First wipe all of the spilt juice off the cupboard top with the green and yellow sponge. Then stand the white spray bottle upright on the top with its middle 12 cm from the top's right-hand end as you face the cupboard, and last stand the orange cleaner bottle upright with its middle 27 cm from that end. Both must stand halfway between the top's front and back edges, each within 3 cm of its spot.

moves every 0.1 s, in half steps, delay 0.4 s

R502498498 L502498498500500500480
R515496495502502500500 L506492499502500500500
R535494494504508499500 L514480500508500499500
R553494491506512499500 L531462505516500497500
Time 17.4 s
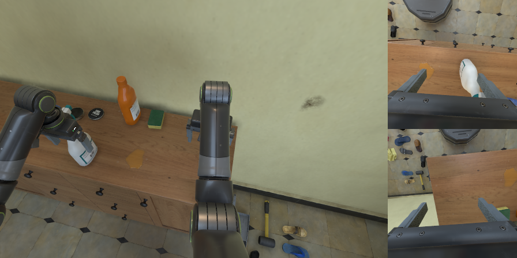C553 R513644341500600500403500523110e510611270 L402652341500600500403500523110e380623276

R565490489508512499500 L549444512523500494500
R573488487508514499500 L563432526527498493500
R578484484508514499500 L568432541530498495500
R580480482508514499500 L569442561528496495500
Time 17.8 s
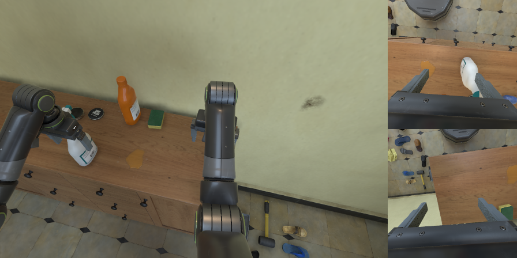C553 R517644340501600502403500526110e513612270 L404649341501600504403500522093e380623275

R582478480510516498500 L568456574523496494500
R581474476510516496500 L563468582521496494500
R578470472509514494500 L558474587520496497500
R576466471509512494500 L554476590518494497500
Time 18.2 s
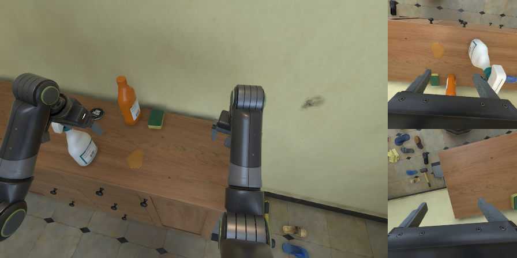C553 R534641338502600508407499536110e524613266 L417635349505597525402500521090e391623278

R572464469510512496500 L554478590518494497500
R568462468509510494500 L554478590520496497500
R563462465507508495500 L554478590520496497500
R555462466507508495500 L554478590518494497500
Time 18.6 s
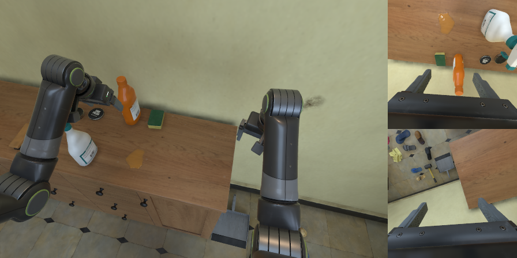C553 R552635333506599514411499546110e539612260 L431628369507592539402500518090e403617287

R547462467507508495500 L554478590518494497500
R539464469505506495500 L549478585518496497500
R533464470505504495500 L544480580518496497500
R528468473503504495500 L535484563514496498500
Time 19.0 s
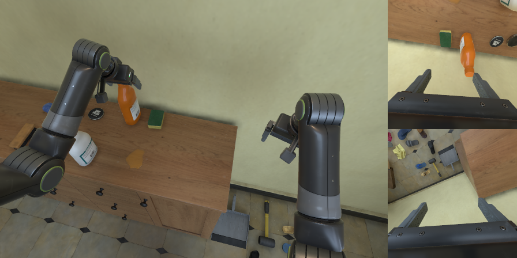C553 R567627326511597520415499553110e554609252 L444624389507586551401499514090e412608298

R522474476503502495500 L521488539510498498500
R513482483 L507494519
R503490491 L499498504
hold
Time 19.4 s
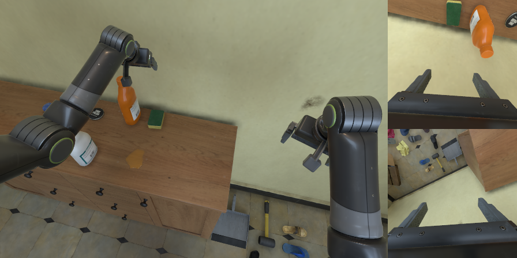C553 R576619320516596524417499556110e565604244 L455619408506579562401499510090e420595308

hold
hold
R498498498500502500500
hold
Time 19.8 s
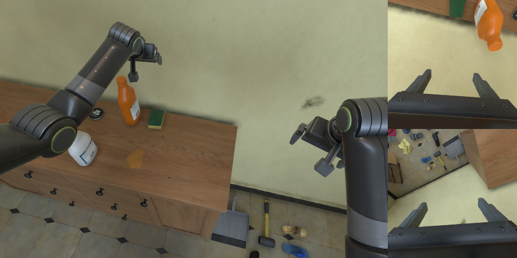C553 R579617317517595525418500557110e570602240 L458618412506577564400499509090e422589312

L495498493
hold
L495498495
hold
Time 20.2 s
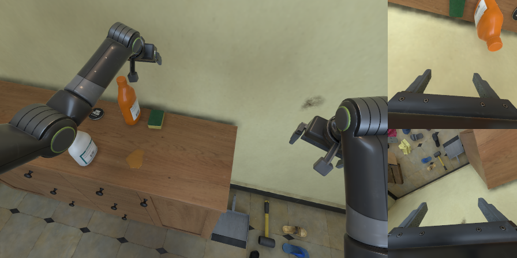C553 R579617318517595525418500557110e569602241 L457618412506577564400499510090e422589311

hold
hold
R497502496 L497502496
R497510496e497514507 L497510496e501504506
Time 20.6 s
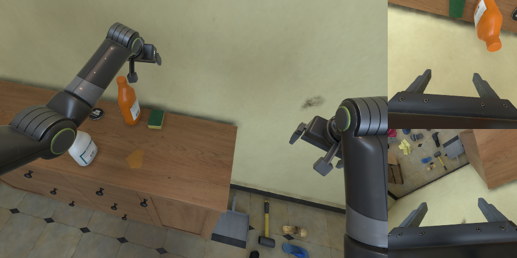C553 R579617318517595525418500557110e569602241 L457618412506577564400500510090e422590311

R498520498e497524509 L495520497e501516506
R498528498e497532509 L496528499e501524506
R498534498e497538507 L498534498e501528506
R498544498e495544505 L497544496e503534504
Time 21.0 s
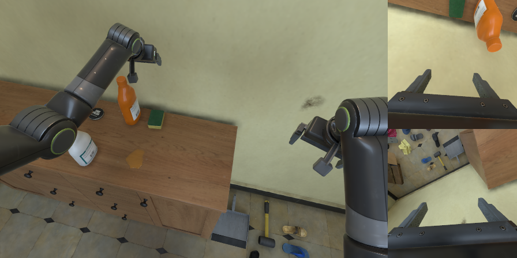C553 R579617318517595525418500557110e569602241 L457619412506577564400499510090e422590311

R498550498e492548503 L497550496e503536504
R497548496e492548503 L497548496e503536504
R497542496e495544507 L497542496e501534504
R497538496e497542507 L497538496e501532506
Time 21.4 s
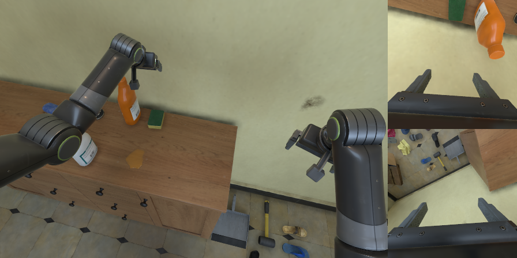C553 R579625318517595525418500557110e569609241 L457627412506577564400500510090e422596311

R498538498e497542507 L495538497e501532506
R498538498e495542507 L495538497e501532506
R498536498e497540507 L498538498e501532506
R497538496e497542507 L498538498e503532506
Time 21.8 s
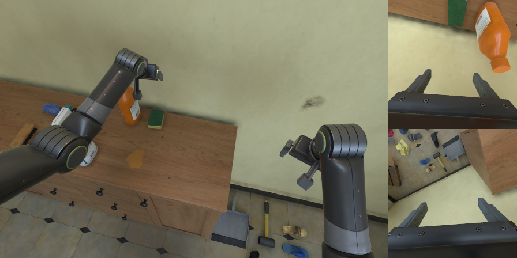C553 R579636318517595525418500557110e569619240 L457638412506577564400499510090e422606311

R498540498e495542507 L497540496e503534504
R498538498e495540507 L497538496e501532504
R498534498e497540507 L497536496e501532506
R497536496e497542507 L497536496e501532506
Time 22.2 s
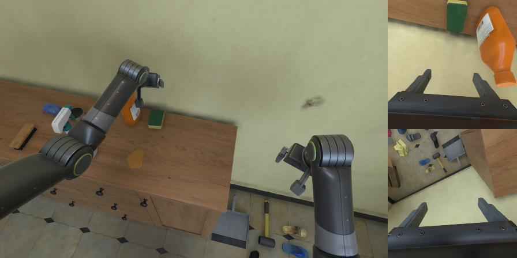C553 R579645318517595525418500557110e569628240 L457647412506577564400500510090e422615311

R498540498e497542507 L495540497e501534506
R498540498e495542507 L498540498e501534506
R498538498e497542507 L498540498e501534506
R498538498e497542507 L497538496e501534504
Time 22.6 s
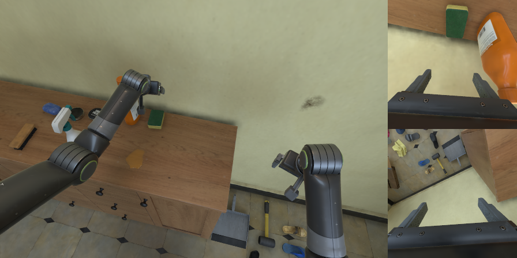C553 R579654318517595525418500557110e569637240 L457656412506577564400500510090e422624311

R498540498e495542505 L497540496e501534504
R497540496e495542505 L497540496e501532504
R497536496e497540507 L497536496e501532506
R498536498e497540507 L497538496e501534504
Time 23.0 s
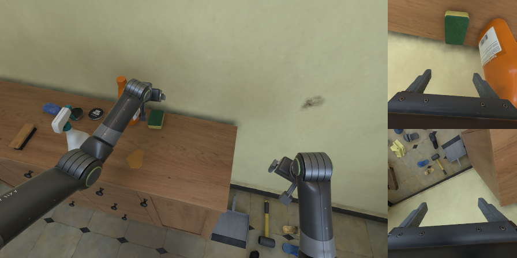C553 R579663318517595525418500557110e569646240 L457665412506577564400500510090e422633311

R498536498e497540507 L498536498e501532506
R498532498e499538508 L498532498e501532506
R498522498e502532510 L498522498e501526506
R498512498e499520508 L495512497e501514506
